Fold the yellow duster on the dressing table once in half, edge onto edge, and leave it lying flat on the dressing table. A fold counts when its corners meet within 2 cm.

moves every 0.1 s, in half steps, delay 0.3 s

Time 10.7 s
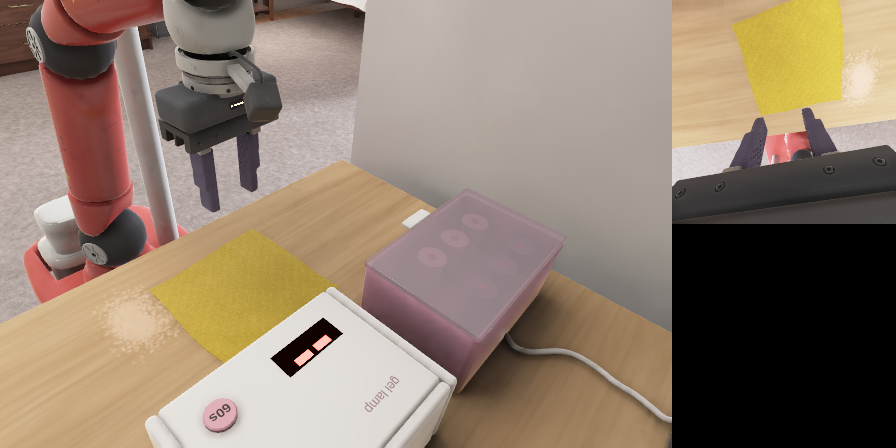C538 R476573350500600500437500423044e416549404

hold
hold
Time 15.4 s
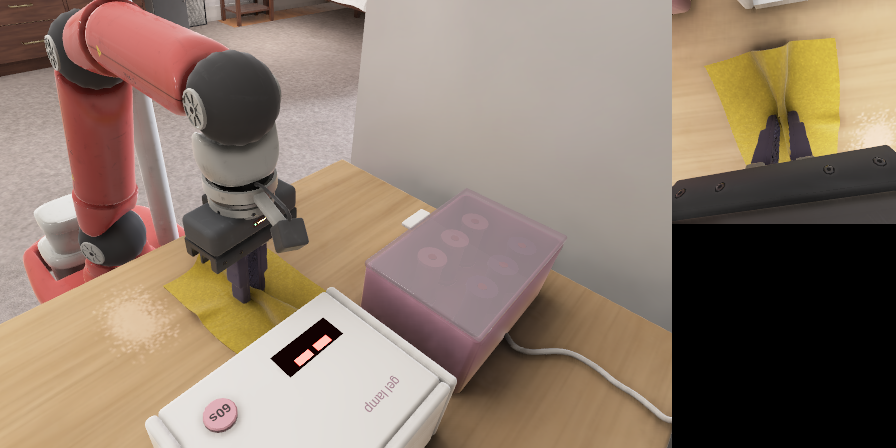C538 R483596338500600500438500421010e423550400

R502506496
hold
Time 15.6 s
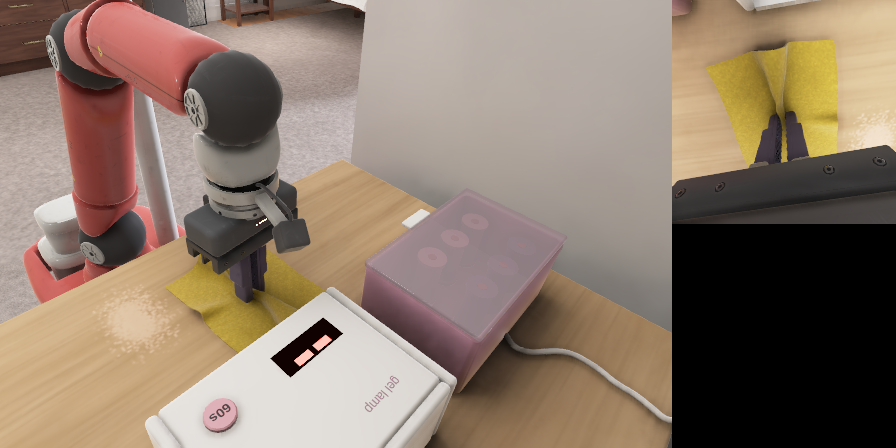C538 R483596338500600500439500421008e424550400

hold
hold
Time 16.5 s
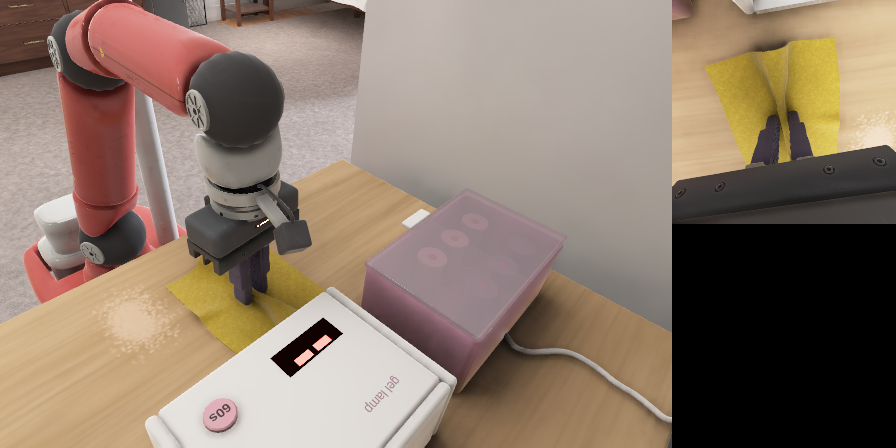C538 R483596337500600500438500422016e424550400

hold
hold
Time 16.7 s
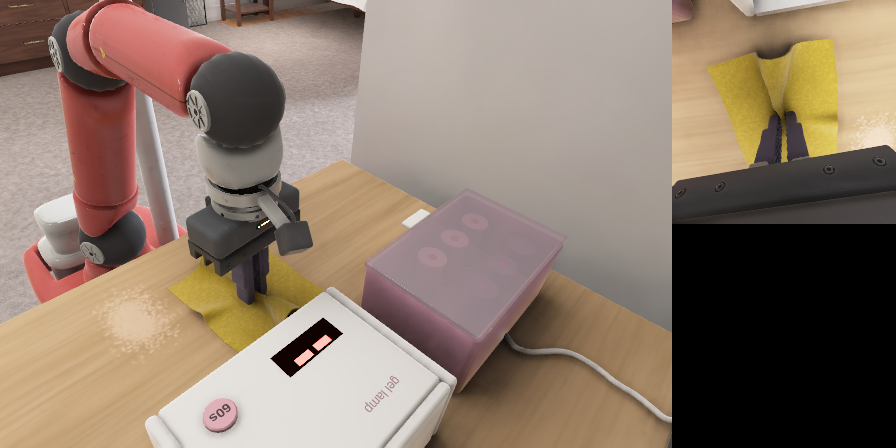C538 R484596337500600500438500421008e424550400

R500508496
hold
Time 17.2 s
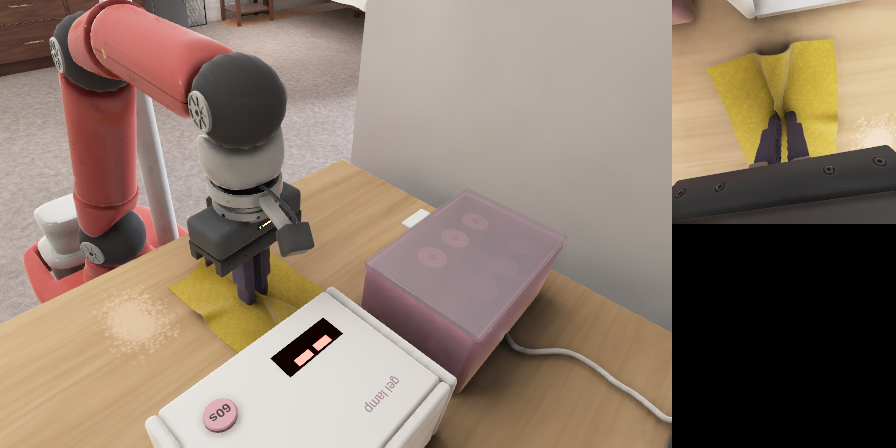C538 R484596337500600500438500421008e425551399

R516442522482500513500
R521446529482500513500
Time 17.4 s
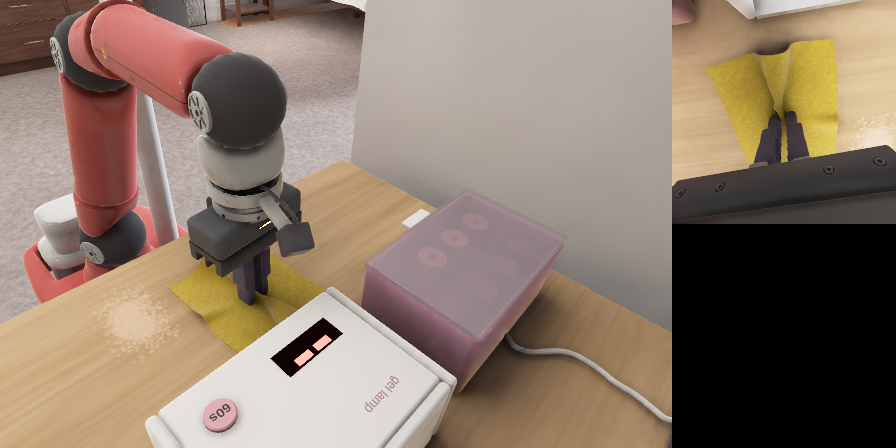C538 R484595337498600498438498422008e425551400

R529458540482500513500
R537470550483500512500
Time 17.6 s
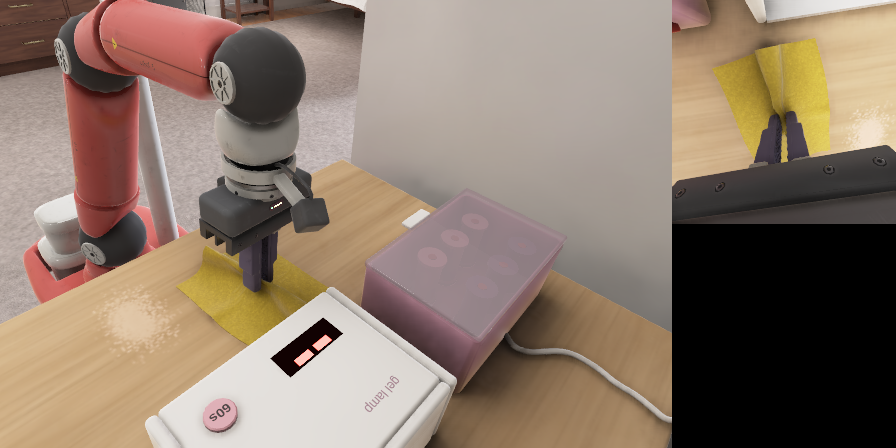C538 R486589339493599492438489422008e427551401

R543484558489500508500
R544496558495500504500
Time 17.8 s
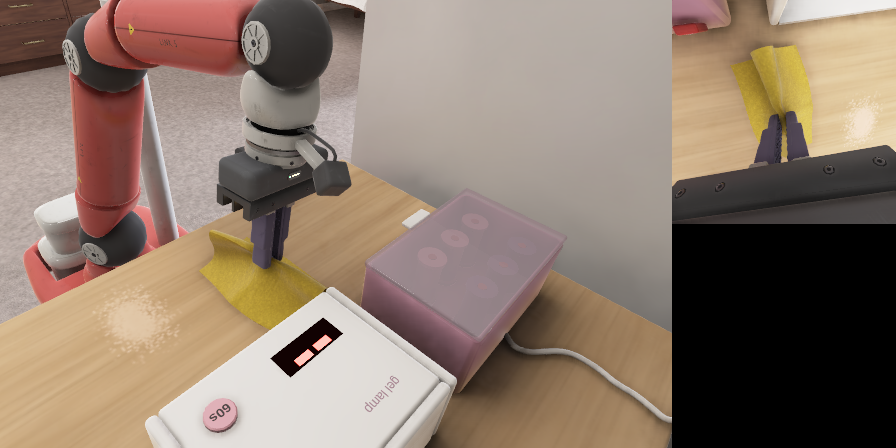C538 R489585343488598485439481423008e429551402

R545508557503500499500
R545514557508500493500
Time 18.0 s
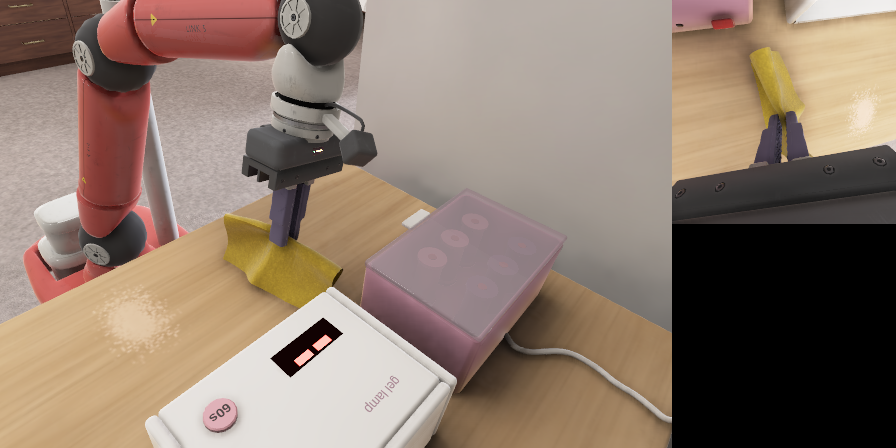C538 R494583350485597480440475424008e431552404

R545520557513500488500
R543524556516500486500
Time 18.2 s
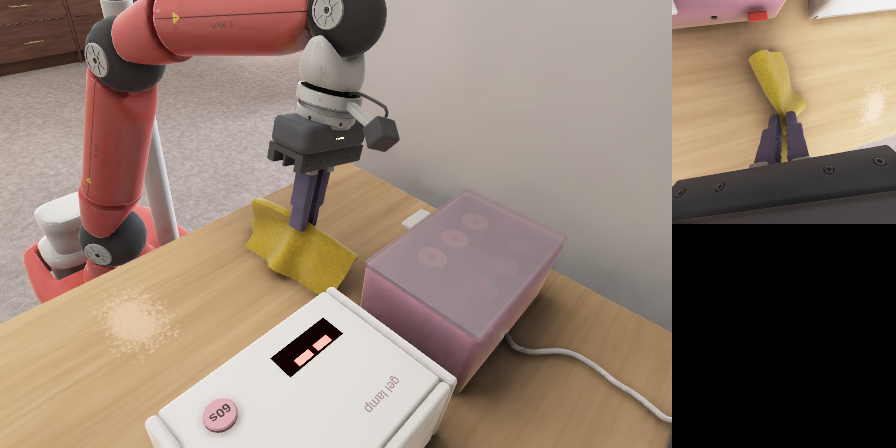C538 R499583356485597480440475424008e433552405

R539530551518500487500
R535532547516500486500
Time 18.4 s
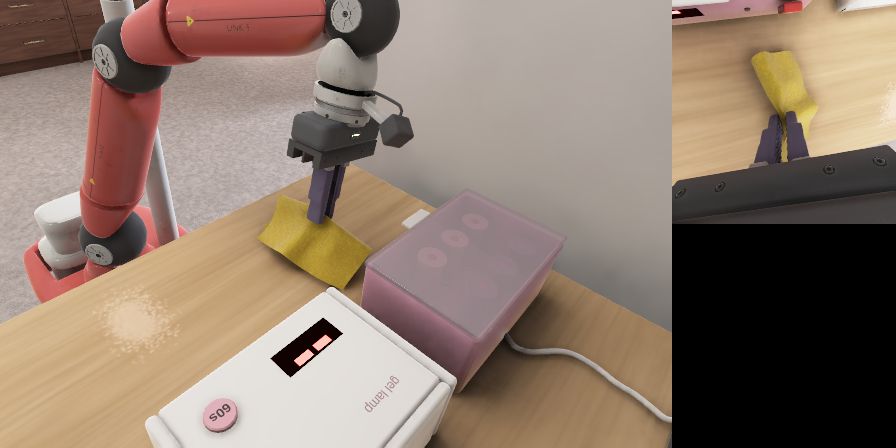C538 R504586362489598485439481423008e435553405

R527530539515500488500
R522524531512500490500
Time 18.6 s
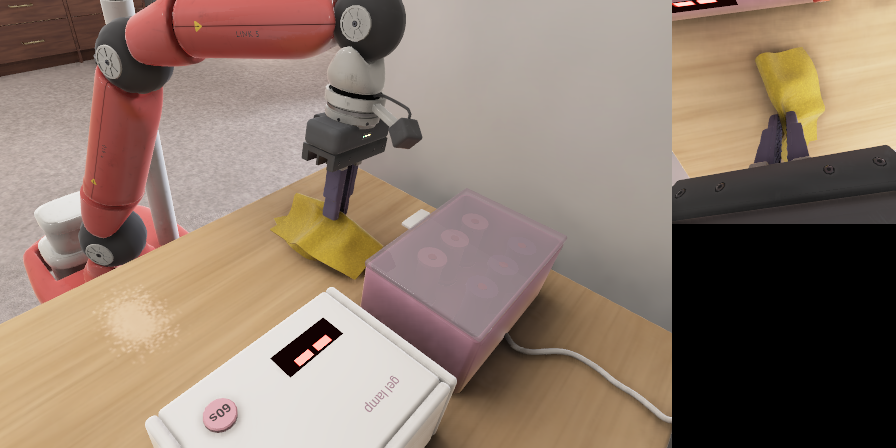C538 R509589368493599491438489422008e435553406

R514518521507500495500
R507512513
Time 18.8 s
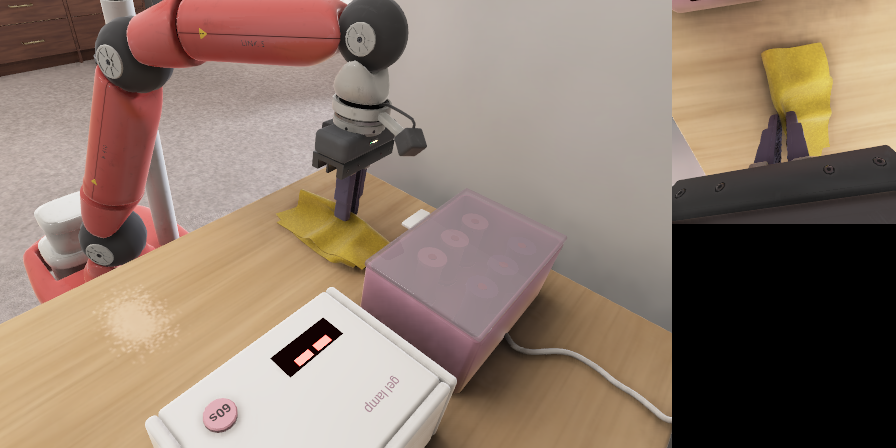C538 R512592372498600497438496422008e434553406

R502504505
hold
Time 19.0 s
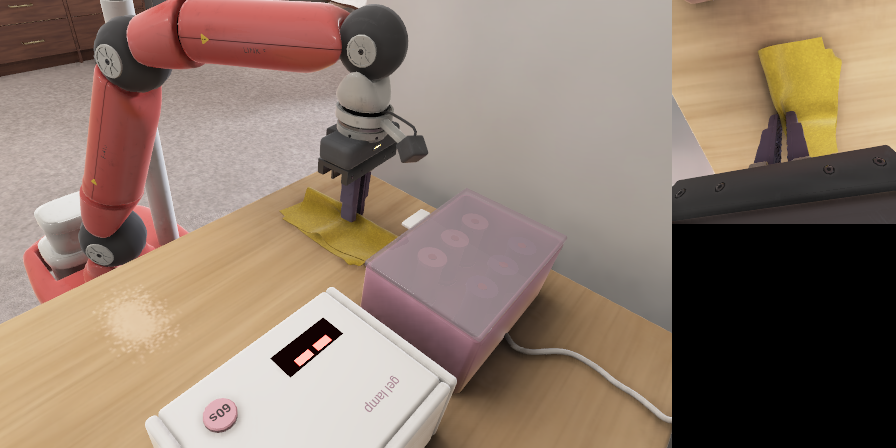C538 R514595375500600499438499422008e434553406

hold
hold
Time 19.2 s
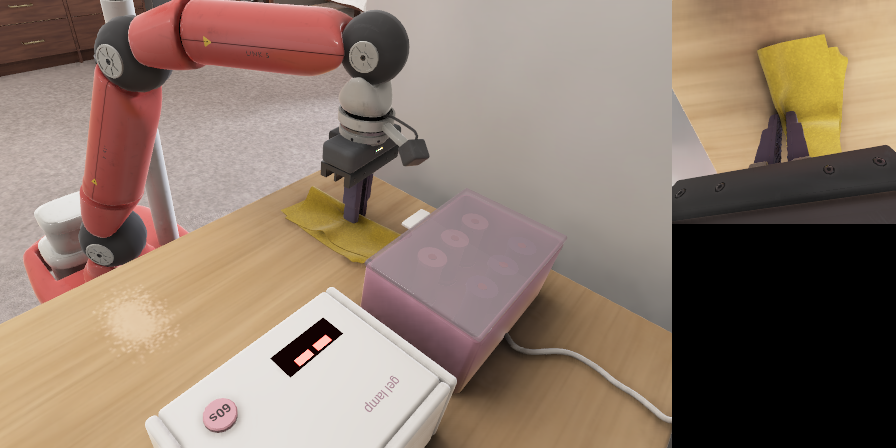C538 R515595376500600500438500422008e434553406

hold
R499498502500498500518
R499496506
R502494510
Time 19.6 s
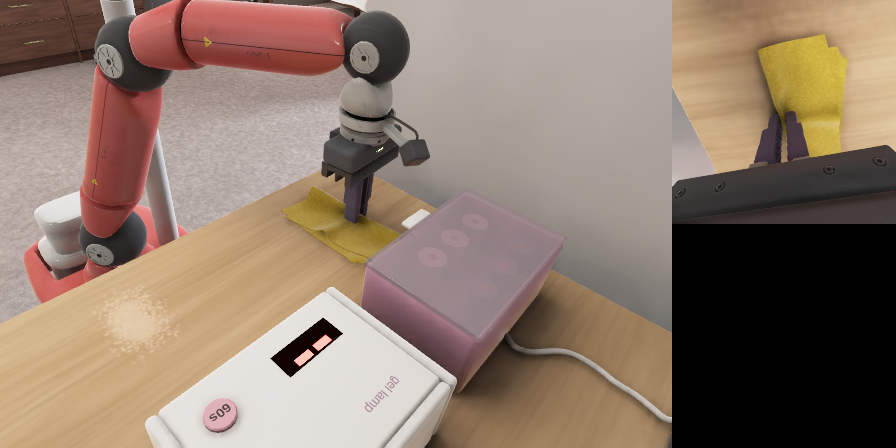C538 R515595376500600500438500422008e434553406

R506488510501500498514
R505476507
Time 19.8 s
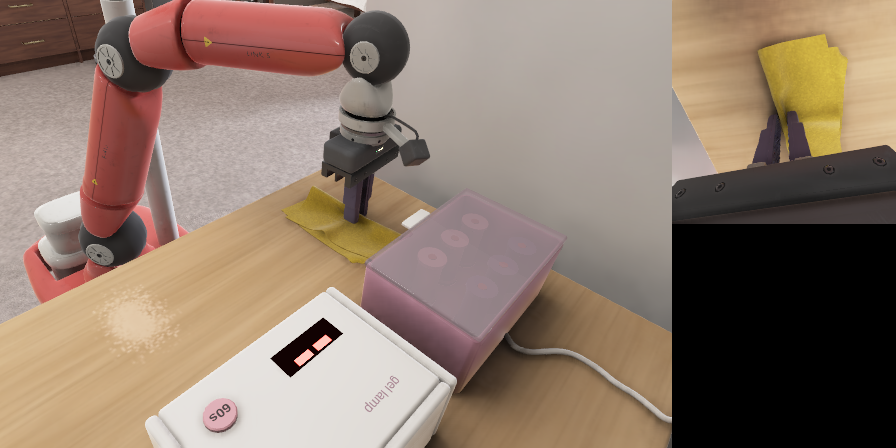C538 R515595376500600500438500421025e435553407

R500460504500500500520
R489446504
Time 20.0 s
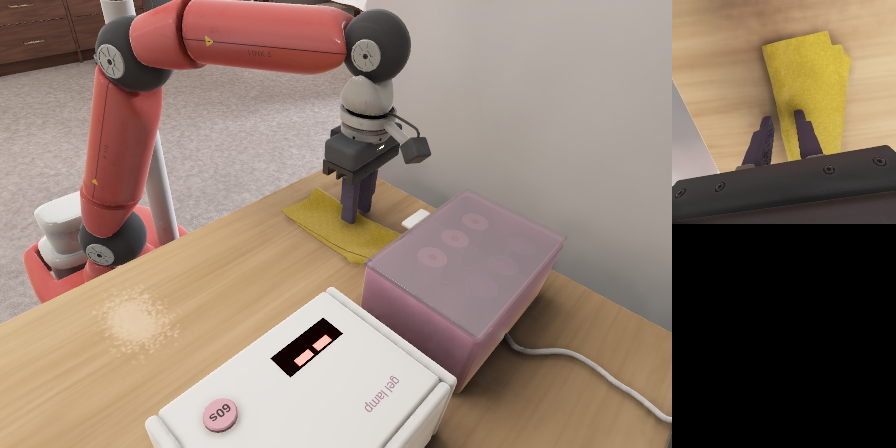C538 R515595377500600500439500421033e435553407

R477438502
R459436502
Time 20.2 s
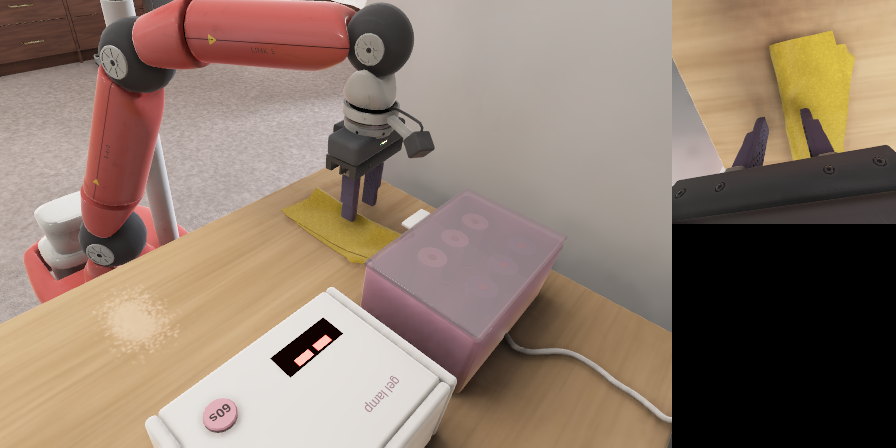C538 R516592378500600500439500421047e436553406

R443438502
R436446501
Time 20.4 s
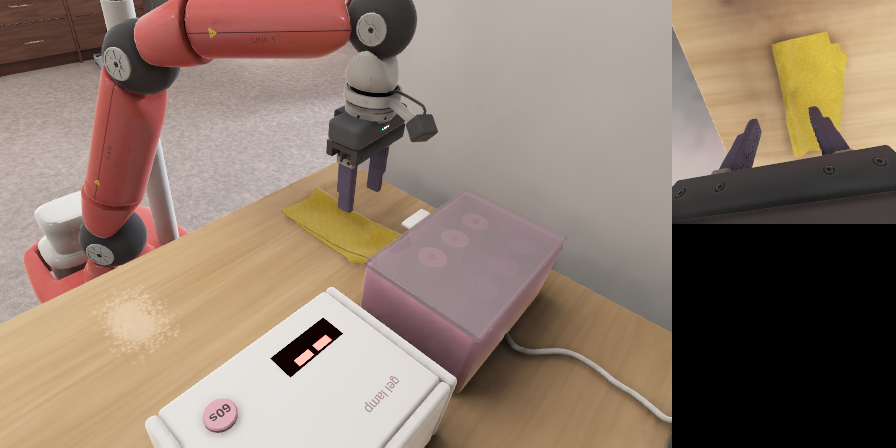C538 R515586378500600500439500421060e436553406

R443458502
R465478502500500500500
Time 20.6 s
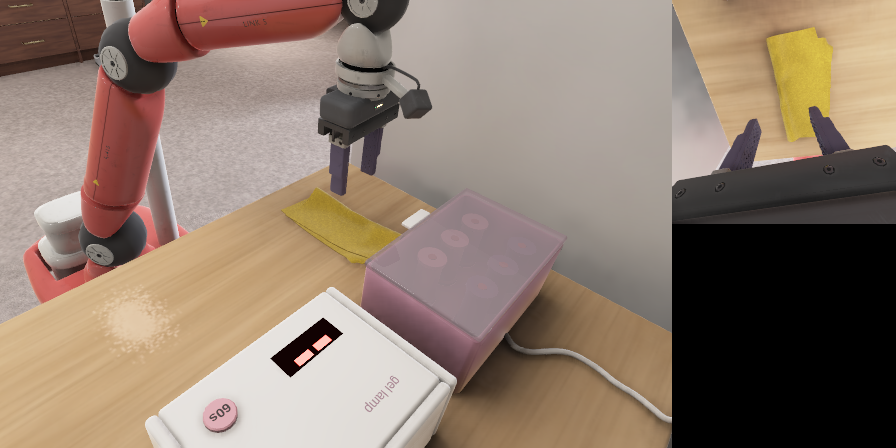C538 R510579378500600500439500421060e432552406

hold
R497498501
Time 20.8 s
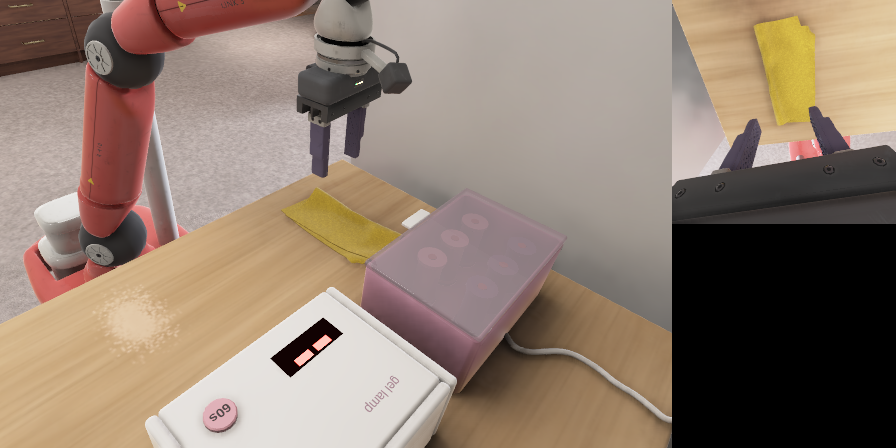C538 R503573378500600500439500421060e428551407

R498498499
hold
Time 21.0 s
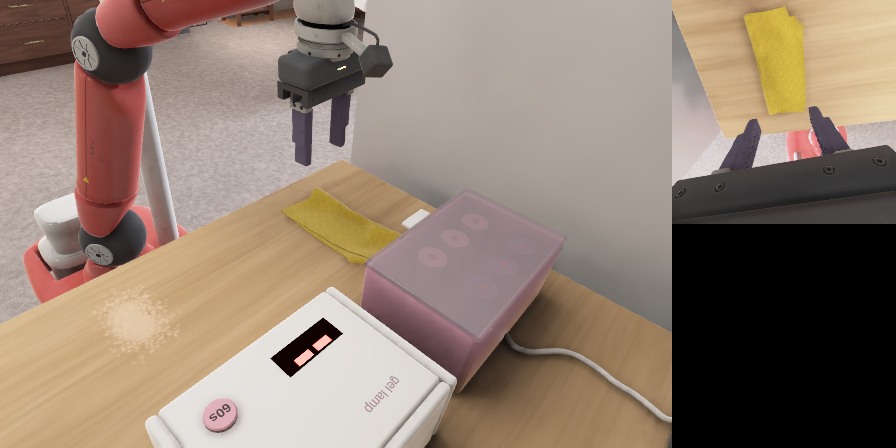C538 R501572378500600500439500421060e427550407

hold
hold
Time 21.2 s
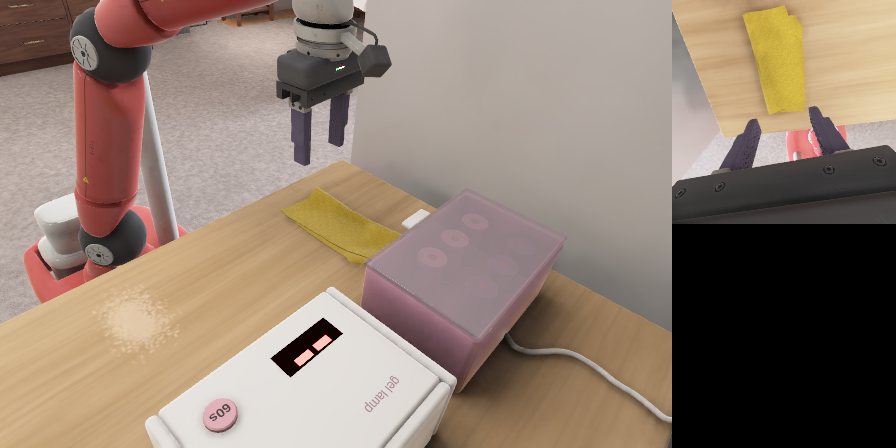C538 R501572379500600500439500421060e427550407

hold
R496498498
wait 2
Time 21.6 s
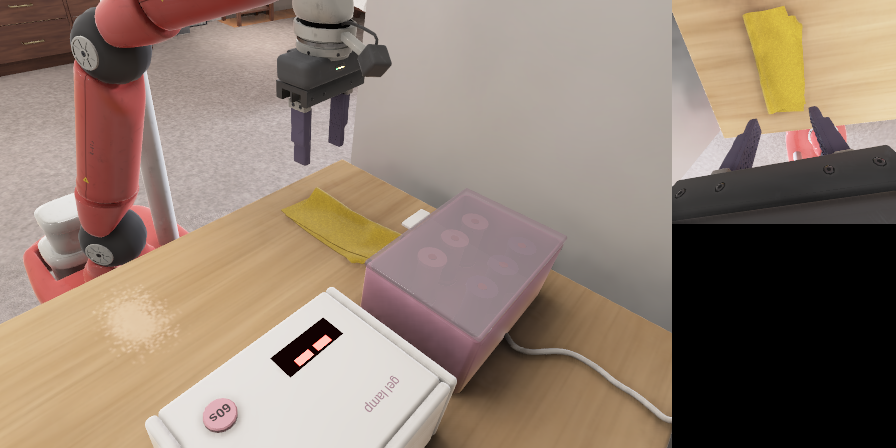C538 R501572378500600500439500421060e427550407

hold
R516508477493502492460
R537520454485504481460
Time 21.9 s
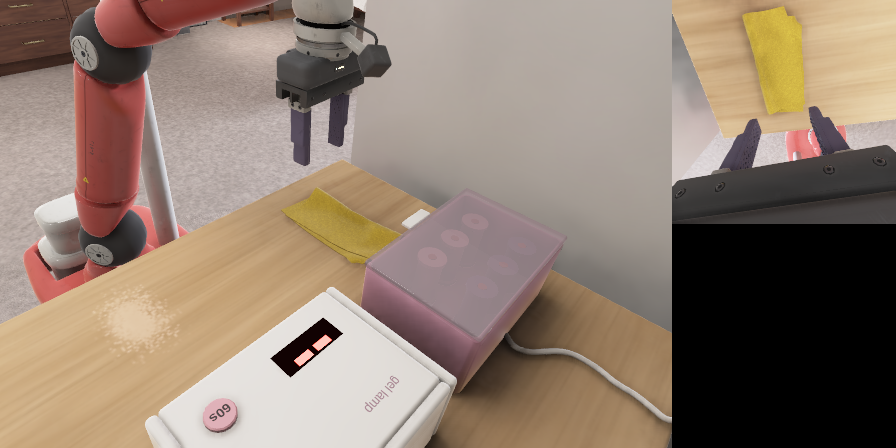C538 R501572378500600500439500421060e427550407

R554532433482504478460
R560538425482504478460
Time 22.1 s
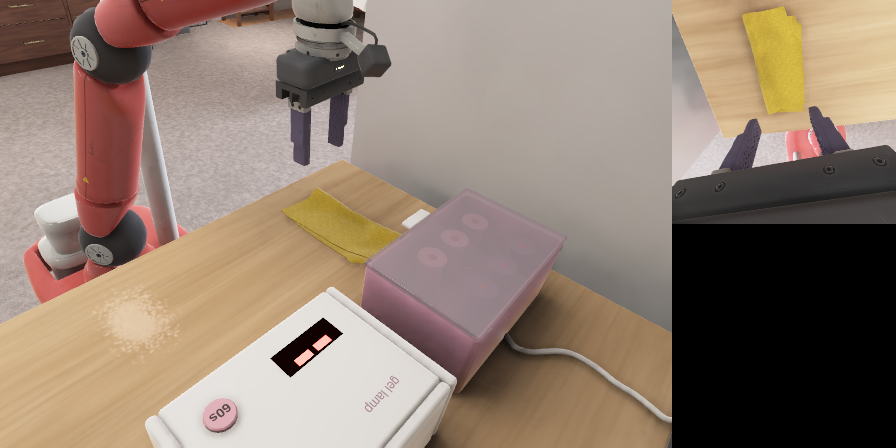C538 R502572376502600498438500421058e427550407

R564552423481504479472
R557558428480504478500
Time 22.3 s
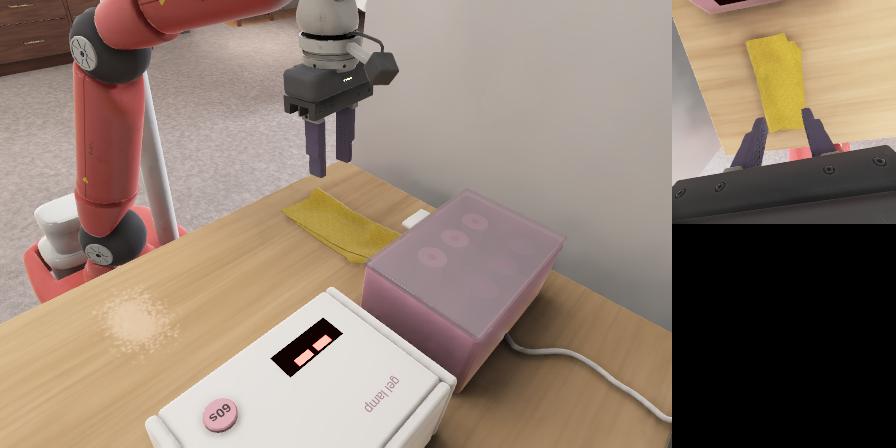C538 R508576370511599492437500422028e427550406

R541560449480504477500
R525554468482504478500
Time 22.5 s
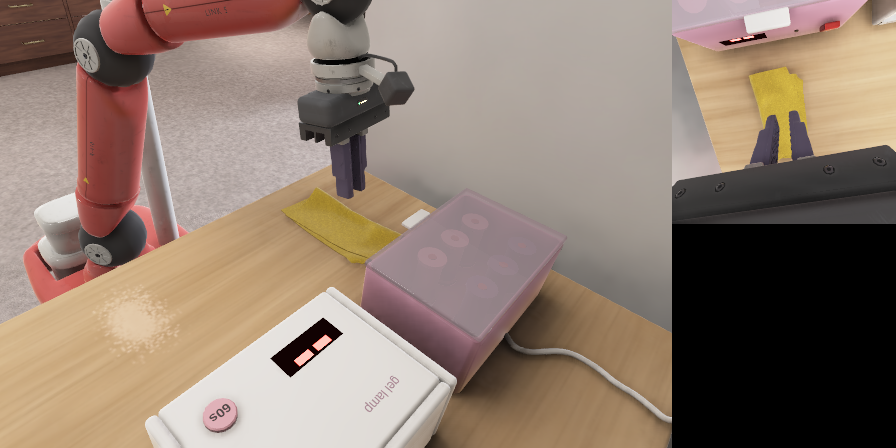C538 R515581361518597485436500423000e429551405

R511532488489502486500
hold
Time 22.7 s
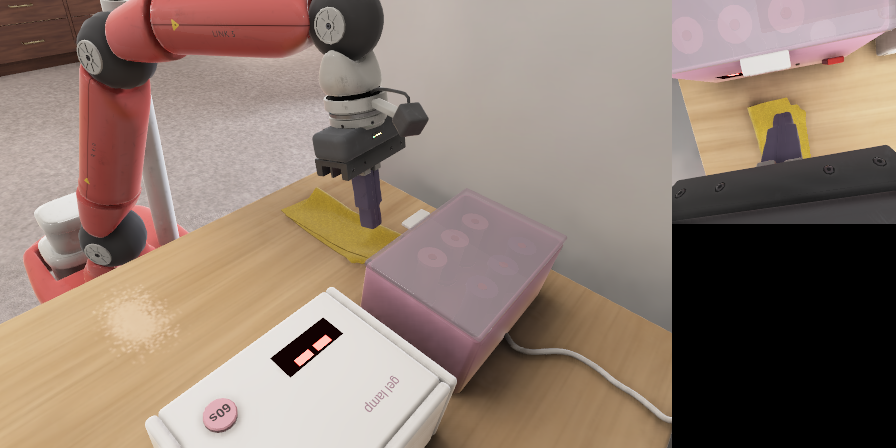C538 R520588355525594478434500425000e428551405

hold
hold
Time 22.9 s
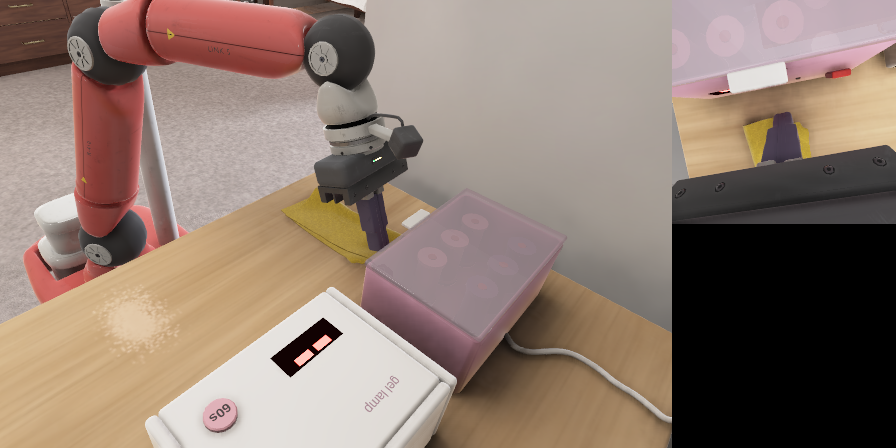C538 R522592354530592474434500425000e426550406

hold
R498504499
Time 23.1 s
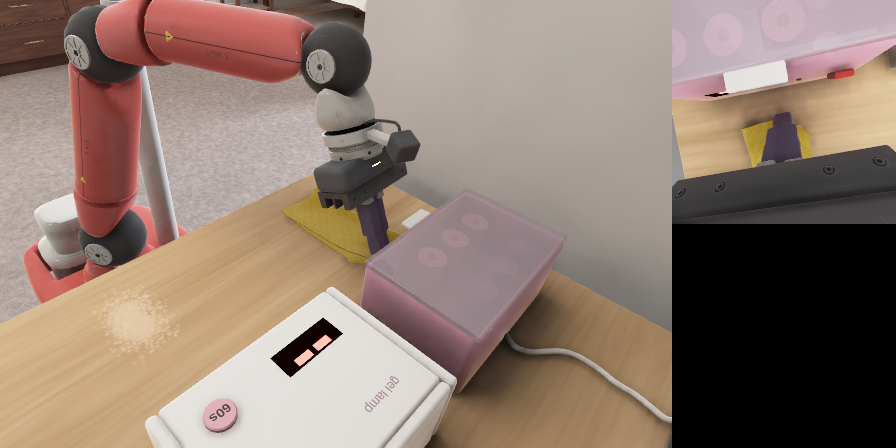C538 R522592354530591473434500425000e425550406

R499508497
R499510497
R498510499
R498510499
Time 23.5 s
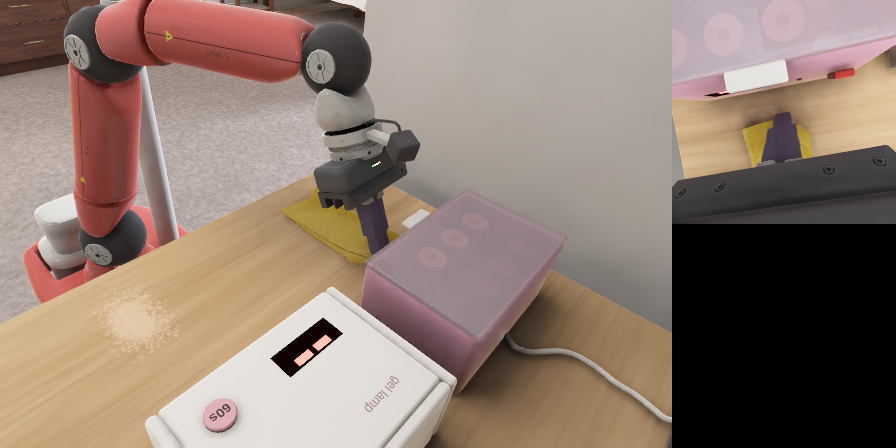C538 R522593353530591473434500425000e425550406

R497510501
R497510501
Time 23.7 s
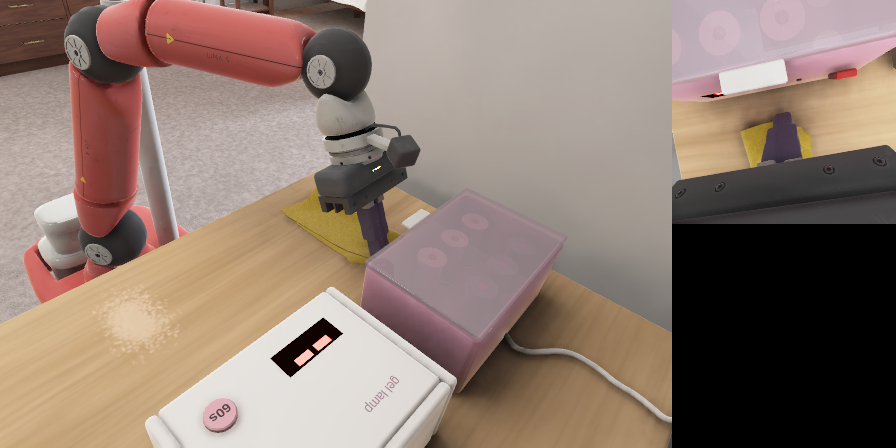C538 R522594353530591473434500425000e425550406

R498498499
hold
